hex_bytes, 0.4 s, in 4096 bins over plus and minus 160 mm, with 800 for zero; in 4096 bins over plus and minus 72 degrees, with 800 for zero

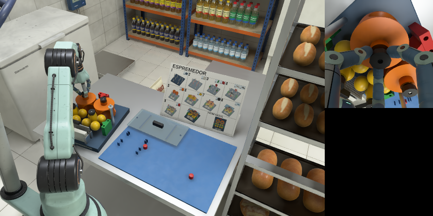R -416 874 1116, 2 100 0, 100 -2 4, 27, tips 0 -20 145, 18 12 145, -20 10 145. Base. Camera 1022, 0 66 75, 100 -1 0

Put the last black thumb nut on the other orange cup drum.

81980D8037FD7EAC51EB680080F7FE8008008008168017F4800800800
